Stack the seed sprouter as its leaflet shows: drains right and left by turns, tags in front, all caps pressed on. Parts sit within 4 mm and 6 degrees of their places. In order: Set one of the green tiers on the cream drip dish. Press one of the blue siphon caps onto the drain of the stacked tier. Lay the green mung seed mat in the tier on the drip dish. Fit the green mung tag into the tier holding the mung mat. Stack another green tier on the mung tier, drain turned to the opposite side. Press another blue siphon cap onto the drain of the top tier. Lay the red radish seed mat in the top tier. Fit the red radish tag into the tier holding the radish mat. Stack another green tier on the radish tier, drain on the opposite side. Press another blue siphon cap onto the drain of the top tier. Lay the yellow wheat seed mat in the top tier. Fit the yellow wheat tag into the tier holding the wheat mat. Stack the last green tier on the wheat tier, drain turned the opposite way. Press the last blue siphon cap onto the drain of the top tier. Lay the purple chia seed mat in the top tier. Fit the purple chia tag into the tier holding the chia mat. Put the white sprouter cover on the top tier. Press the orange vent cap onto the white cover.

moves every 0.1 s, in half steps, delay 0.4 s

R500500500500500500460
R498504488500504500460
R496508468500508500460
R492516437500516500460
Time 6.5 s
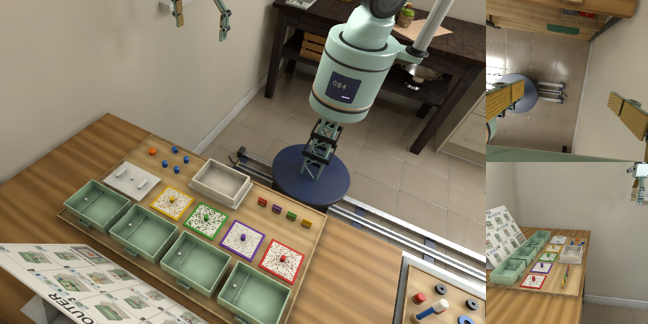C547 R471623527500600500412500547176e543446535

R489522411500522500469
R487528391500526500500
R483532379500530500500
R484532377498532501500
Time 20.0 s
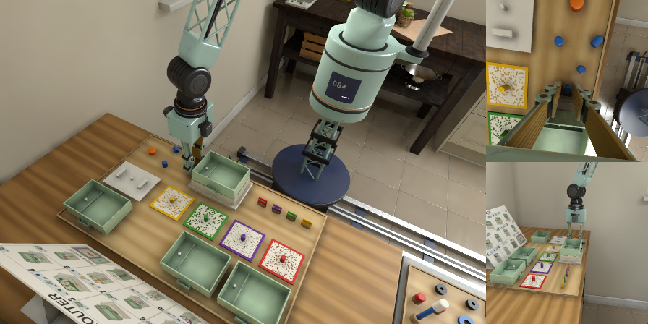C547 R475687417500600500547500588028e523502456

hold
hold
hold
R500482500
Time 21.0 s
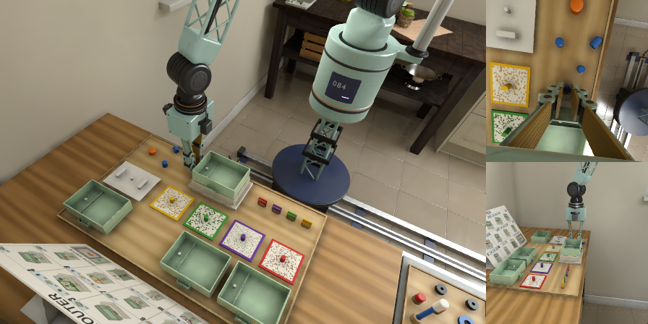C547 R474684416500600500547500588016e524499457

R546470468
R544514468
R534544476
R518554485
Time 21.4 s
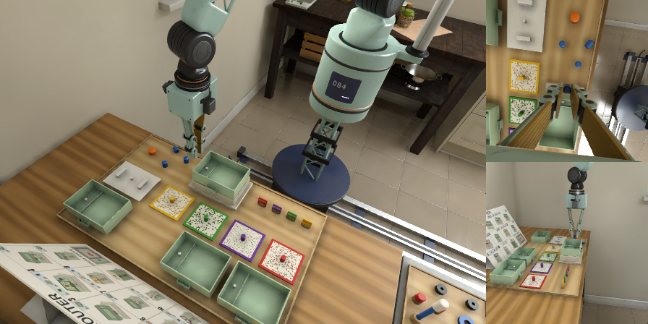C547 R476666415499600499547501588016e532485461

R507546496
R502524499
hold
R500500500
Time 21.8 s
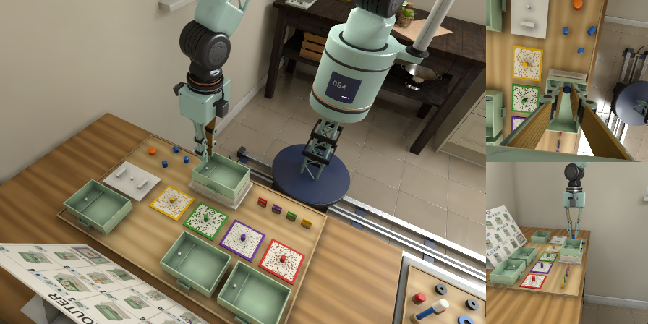C547 R486664409500600501547499588016e537484456

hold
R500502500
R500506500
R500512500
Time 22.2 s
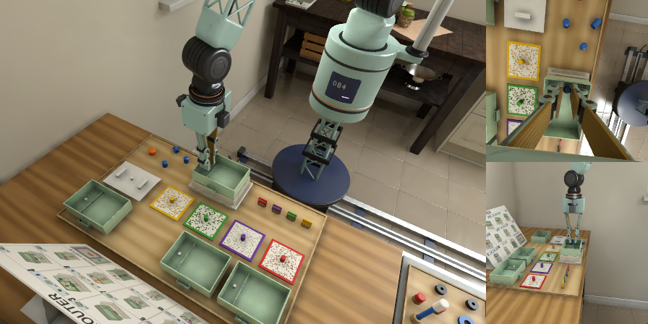C547 R487670408500600500547500588016e536488454

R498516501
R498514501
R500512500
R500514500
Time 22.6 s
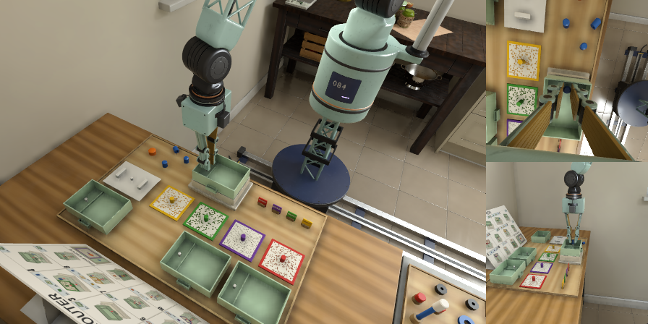C547 R487670408500600500547500588016e535489454

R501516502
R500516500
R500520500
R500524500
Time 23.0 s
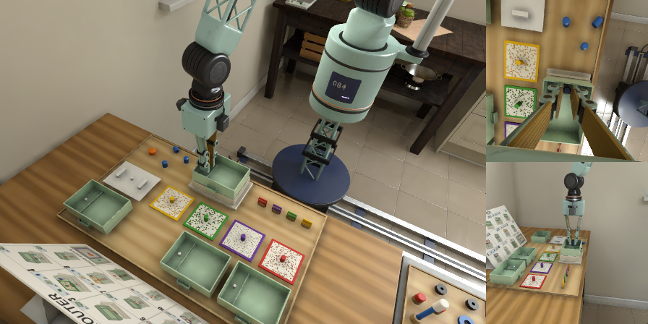C547 R486673408500600500547500588016e534491453

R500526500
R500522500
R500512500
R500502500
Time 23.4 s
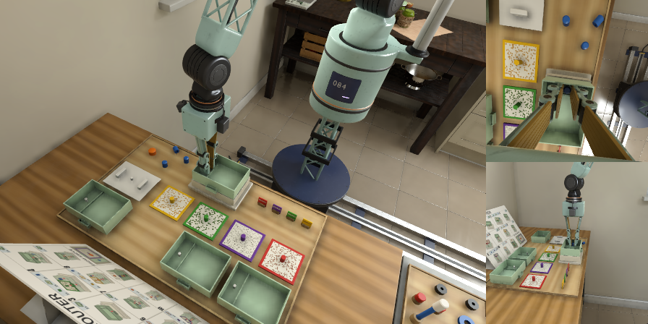C547 R486675408500600500547500588017e534492452

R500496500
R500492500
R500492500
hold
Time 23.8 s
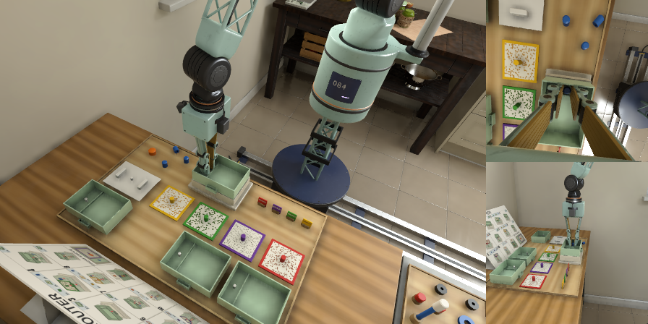C547 R486675408500600500547500588017e534492452

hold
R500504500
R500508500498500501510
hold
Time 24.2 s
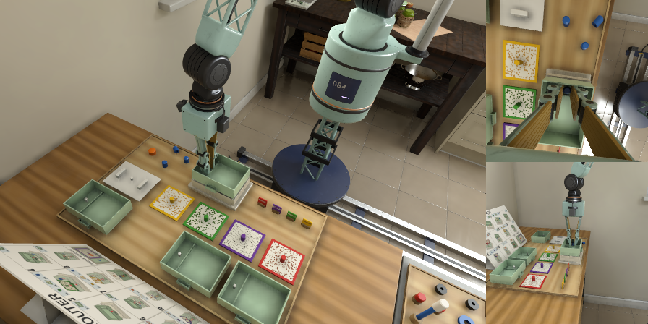C547 R486674408500600500547500588017e534491453

hold
hold
hold
hold
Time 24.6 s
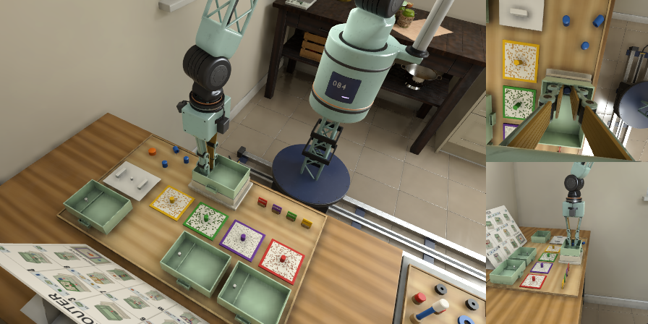C547 R486675408500600500547500588020e534492452

R500484500
R501464497500496500500
R502444487500484500500
R503440470502472499500
R504454442502466499500
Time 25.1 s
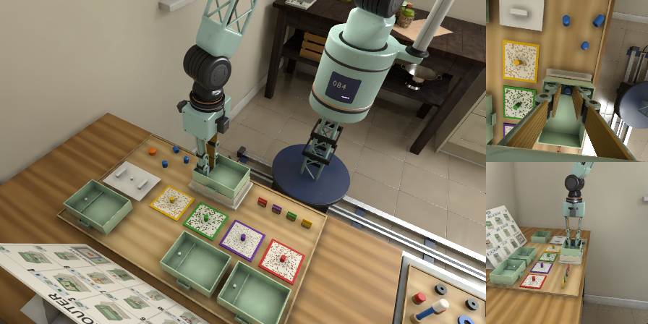C547 R486675408500600499547501588027e534492453

R506472416502464499507
R507488394502462499500
R506500386500458500500
R506520391498456501500
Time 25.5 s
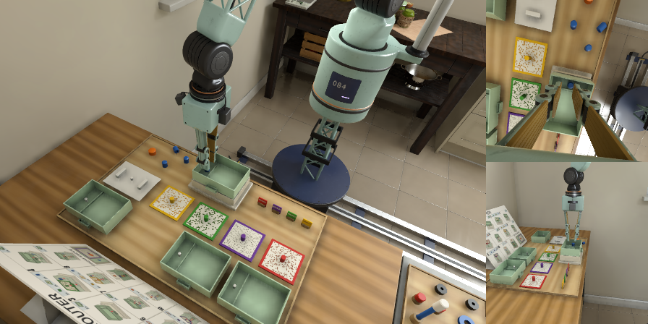C547 R487665406500600499537501593027e538486454

R506540403498454501500
R504564431496456501500
R503578459496462501500
R500570481494474502500
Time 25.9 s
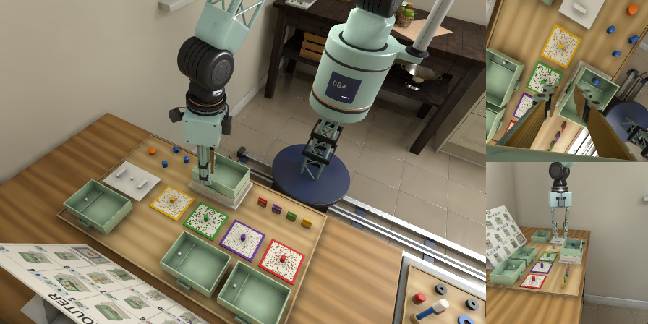C547 R488661385500600501510499600034e542491444

R499552492496484501500
R500526500496492501500
hold
hold
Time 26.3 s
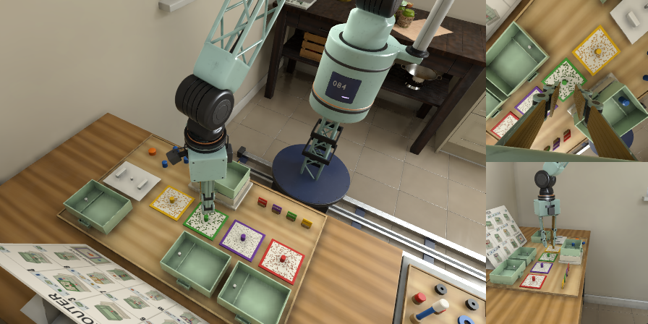C547 R489673370500600502478498598034e542506433

hold
R500518500
R500532500
R500538500
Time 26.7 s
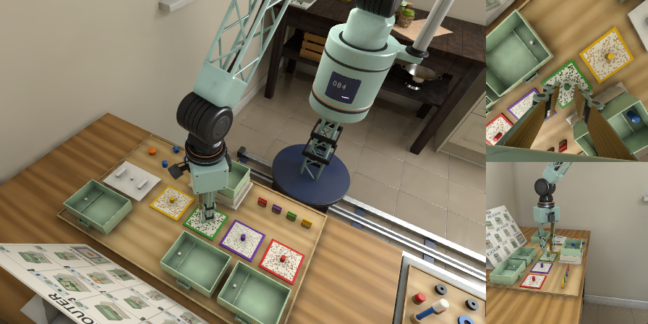C547 R489680369500600501471499596034e541510432

R500532500
R500520500
hold
hold
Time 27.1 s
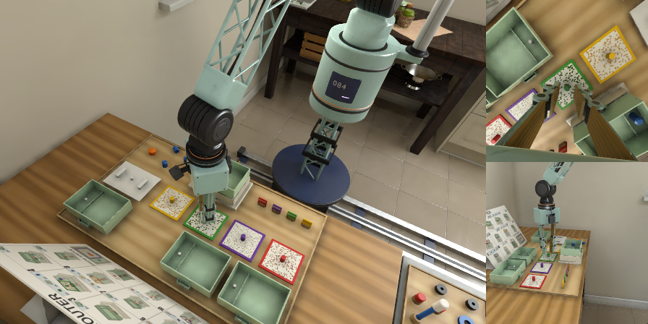C547 R489683369500600500471500596034e540512431

R500498500498500501474
hold
hold
hold
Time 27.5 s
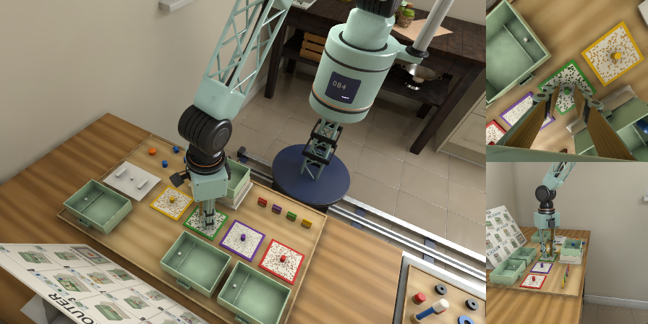C547 R489688369500600500471500596034e539515430

hold
hold
hold
R500500500500500500495
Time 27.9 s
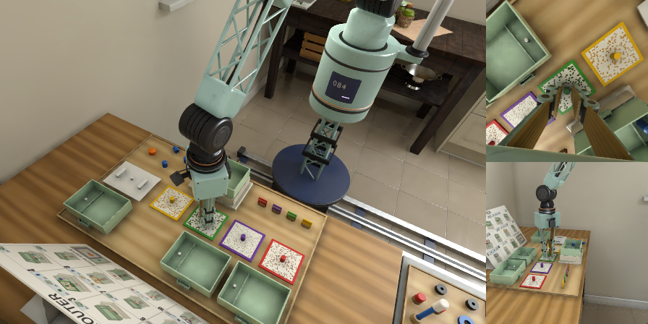C547 R489687369500600499471500596015e539515430

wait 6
R500480500
R500456500
R500424500
R500404500
R505400509
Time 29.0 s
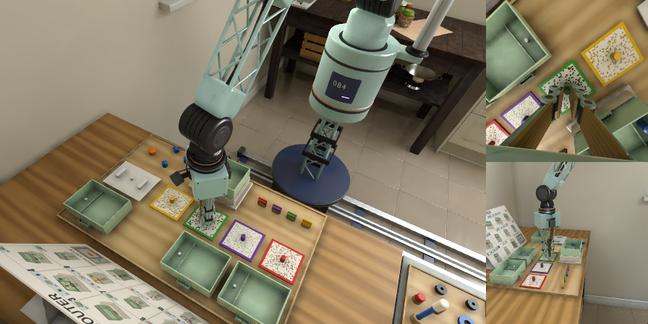C547 R489687369500600499471500596012e539515430

R510412522
R521440550503502497500
R532462578
R541478598
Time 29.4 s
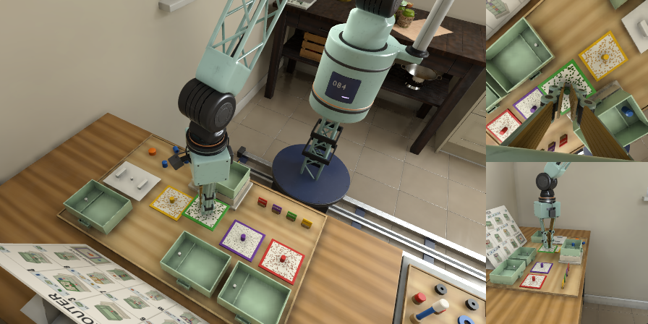C547 R489670369499600499471501596012e542504434

R544484606
R539492592
R530502570
R518520540
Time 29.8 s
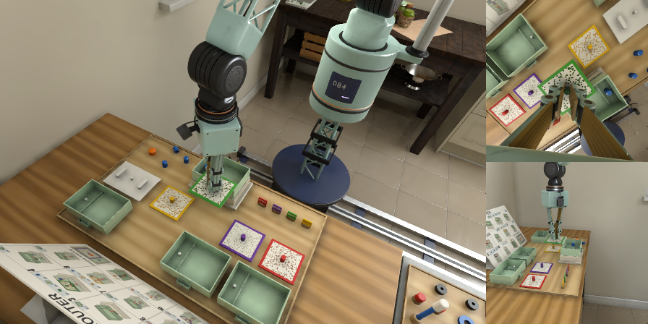C547 R494659381499600499472501596012e547489442

R508532518
R501526504
hold
hold
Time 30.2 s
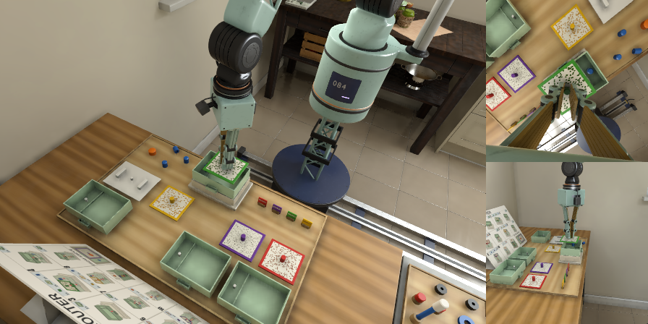C547 R501657398499600498472502596012e549478451

hold
hold
R500516500
R498532501
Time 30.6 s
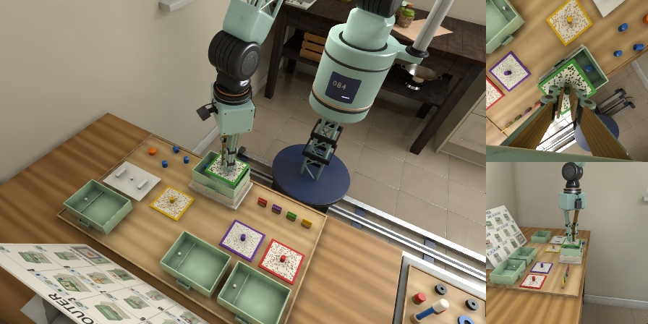C547 R502662400500600500472500596012e547481450

R498544501498502501500
R501542502
R501538502
R500530500
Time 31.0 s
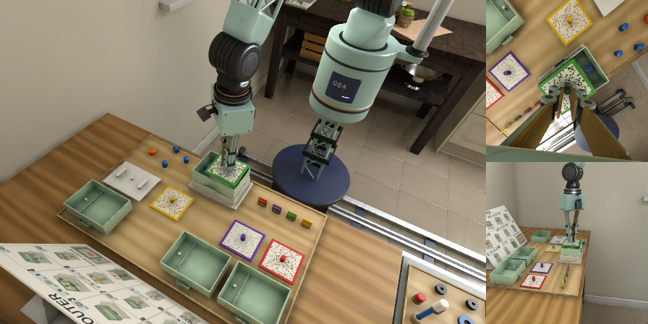C547 R502664400500600500472500596012e547481450

R500522500
R500516500
R500510500
R500502500
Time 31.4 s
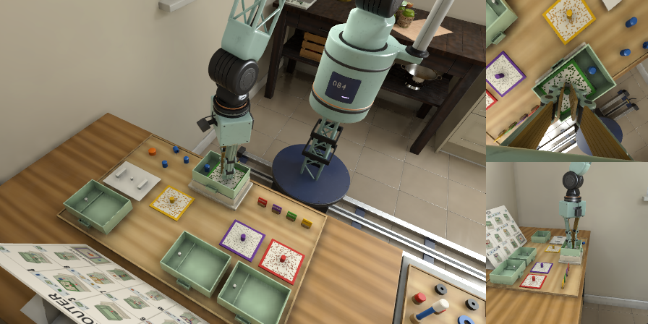C547 R502673400500600500473501596012e544487447

hold
hold
R500500500500500500515
hold
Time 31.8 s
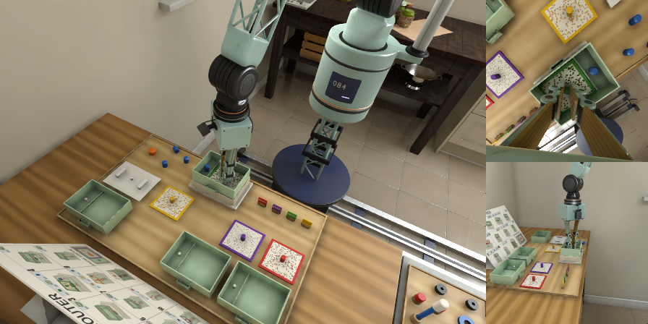C547 R502675400500600499473501596012e543489446

hold
hold
hold
hold
hold
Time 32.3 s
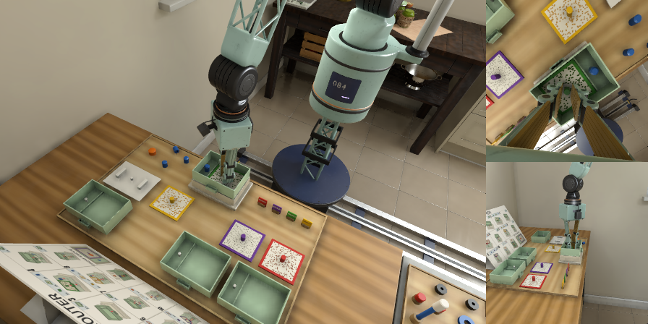C547 R502675400500600499473501596027e543489445

hold
R500482500500498500500
R502460499500494500500
R511442496500484500500
R526442489500476500509
R553462476502472499500
R579486465502468499500
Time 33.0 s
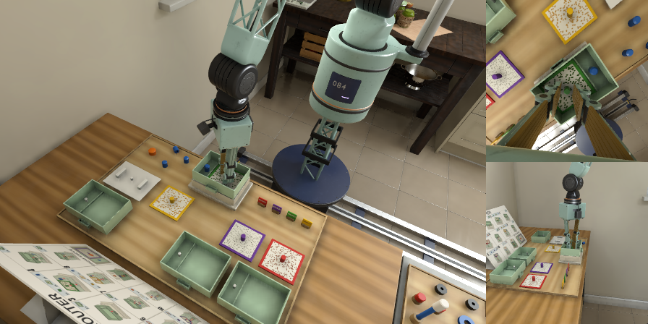C547 R502673400500600499471501596028e543489446

R601506454502466499500
R614510449502464499500
R618508448500462500500
R618510448499462498500
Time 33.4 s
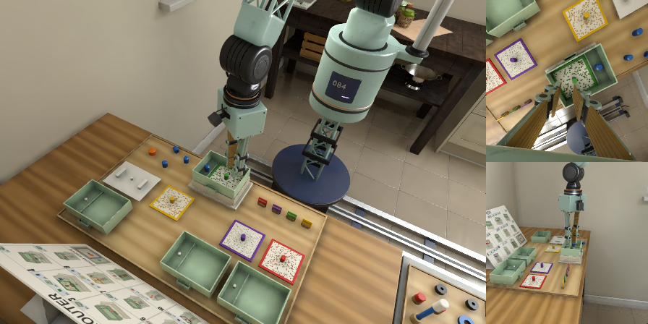C547 R510663397500600499455501589033e550480448

R613510452499464498500
R605516454499466496500
R581534465499468496500
R551550477499470496500
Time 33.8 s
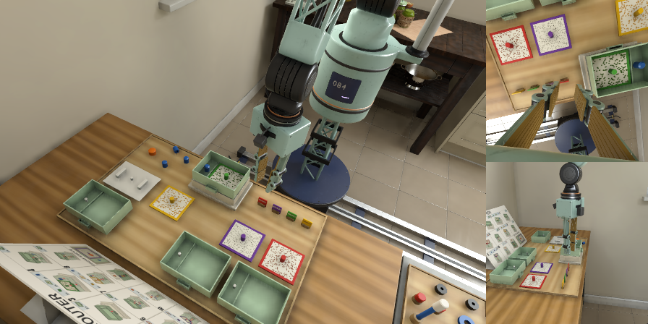C547 R534665386499600500432499574037e565479439

R524558490499478496500
R508550497499486496500
R500530500
hold
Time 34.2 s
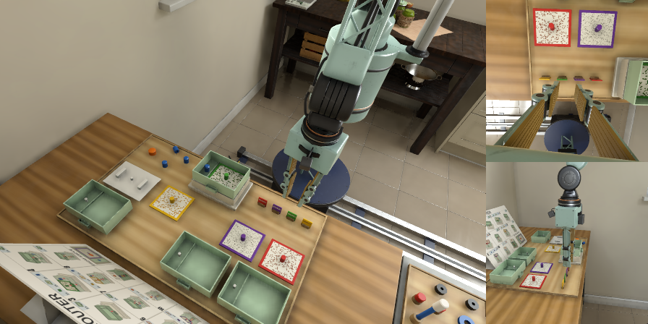C547 R554670378498600500416499554037e578480429

hold
hold
R498510501500498500500
R498520501500496500500
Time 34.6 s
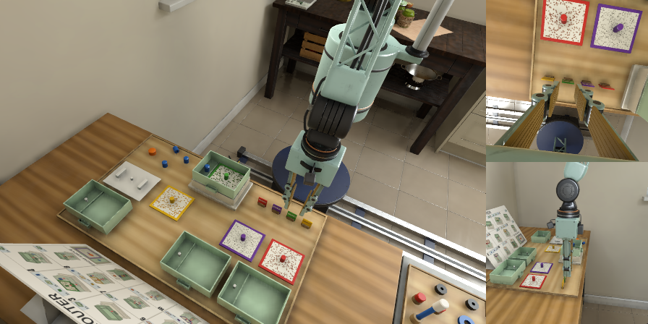C547 R555679377500600500411500547037e578488424

R498530501500496500500
R500530500
R500518500
hold
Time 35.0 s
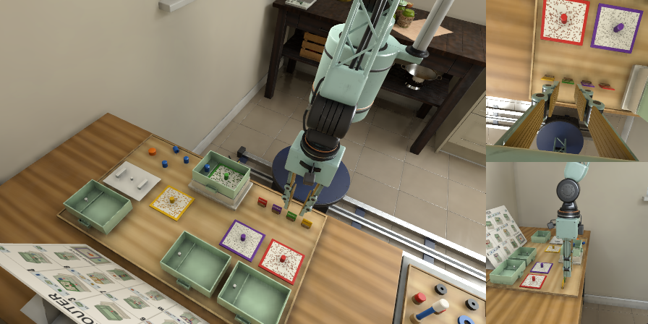C547 R555680377500600500411500546037e577488424

hold
R500500500498500501485
hold
R500500500500500500500
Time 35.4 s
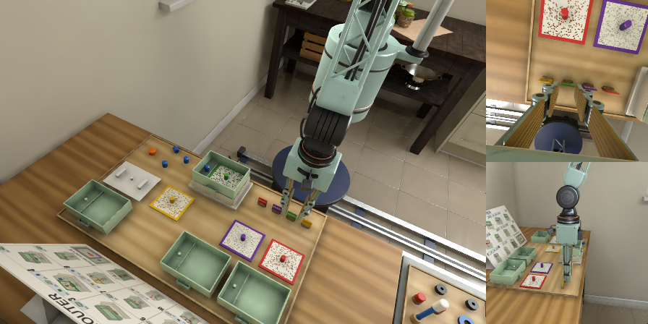C547 R555685377500600500411500545037e576493421

hold
hold
hold
R500480500
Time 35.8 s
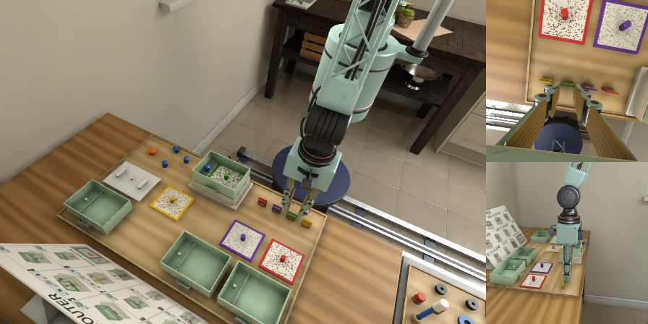C547 R555685377500600499411500545029e576492421

R500458500
R501428502
R497416503
R482418516502502499500
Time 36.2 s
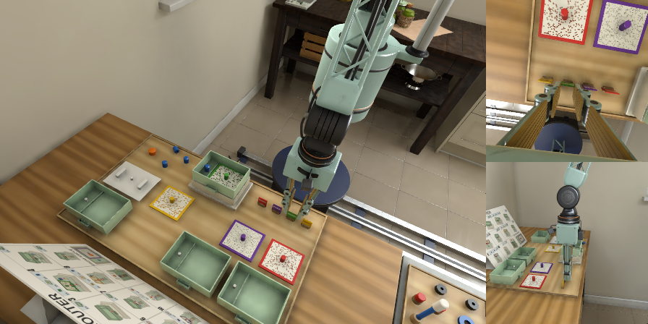C547 R555684377500600500411500545029e576492421

R462436532
R434462554
R414478571
R403486581502502499500
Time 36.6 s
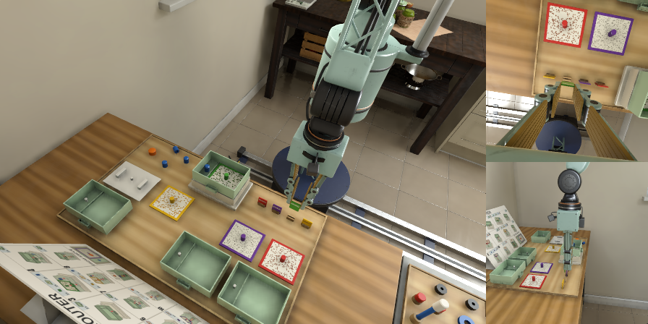C547 R555669378499600499411500545029e579482428

R401484584
R401482584503502501500
R401484584
R405488582503502503500
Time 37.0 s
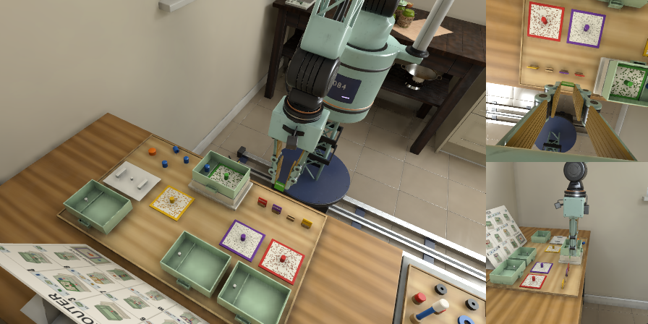C547 R543661387500600499411501545029e572474439

R415494575503502503500
R436516555
R457540535
R480552515
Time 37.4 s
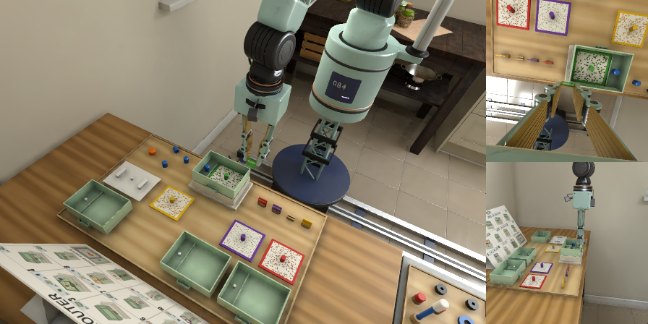C547 R522658405502600498411502546029e558471452

R495548504
R500530500501502504500
hold
hold
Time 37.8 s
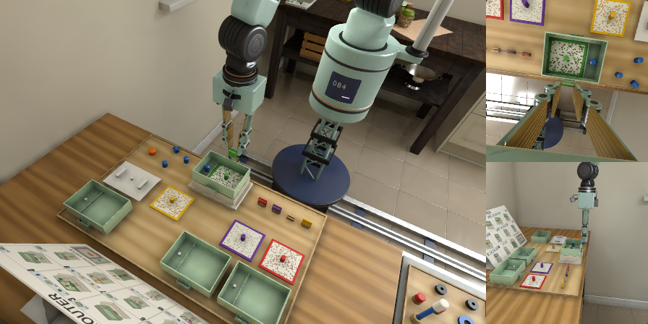C547 R507662418502600499412502547029e547473459

hold
R500504500500496500500
R500508500498494501500
R500512500
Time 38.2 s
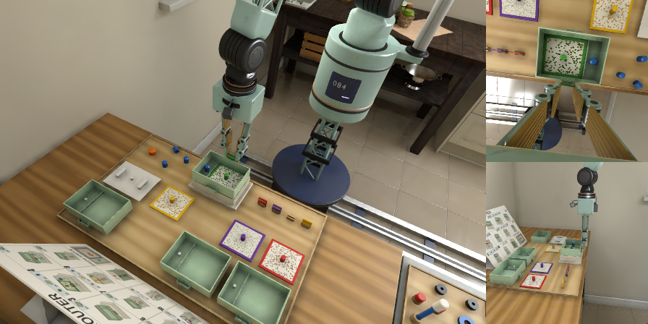C547 R507668418500600500412500548029e545478456

R500514500
R500516500
R500516500
R500514500500494500500
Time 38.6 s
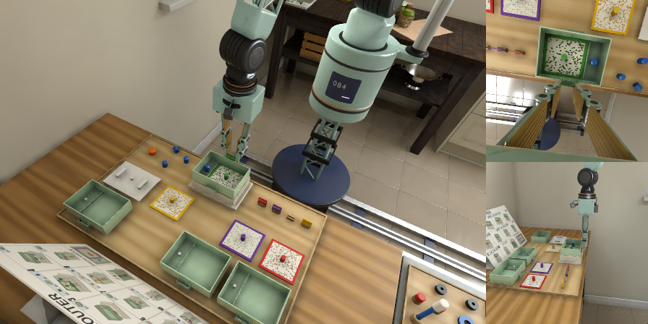C547 R507668418500600500411500546029e544478456

R500510500500490500500
R498506501
R498502501500498500500
hold
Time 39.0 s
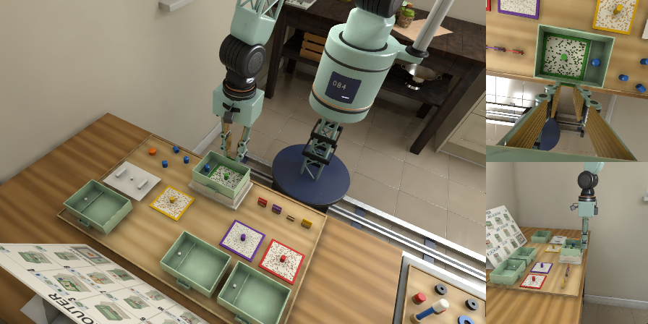C547 R507671418500600499411500546029e543480455

hold
R500500500500500500510
R500500500500500500509
hold
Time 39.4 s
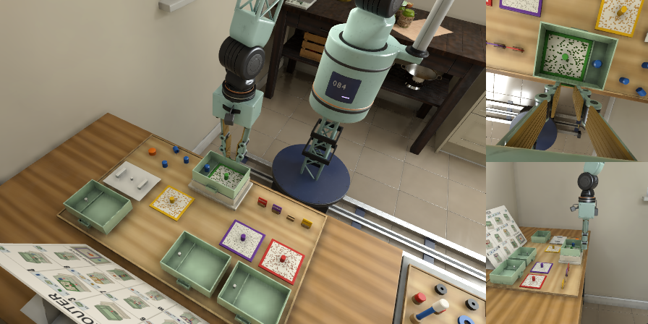C547 R506673418500600499409500542029e542481454

hold
hold
hold
hold
hold
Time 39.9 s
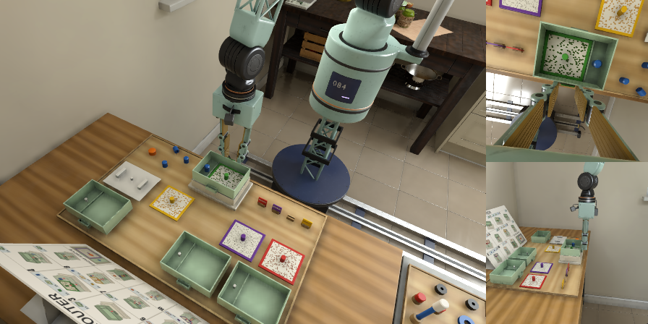C547 R506673418500600499409500542039e542481454

R500482500500498500500
R500462500500494500500
R502436499500482500500
R499424498500470500500
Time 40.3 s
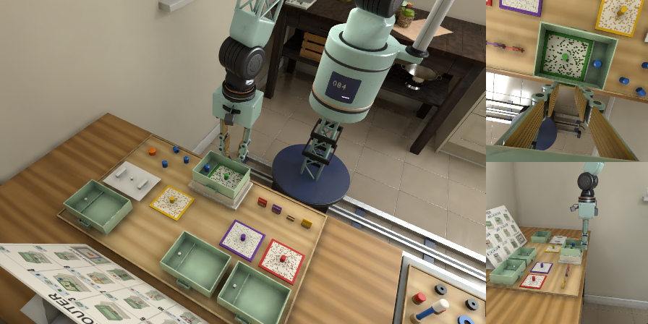C547 R506673418500600499409500542038e542481454

R497428484500464500500
R491446467502464499540
R484480438502462499540
R477504413502460499540
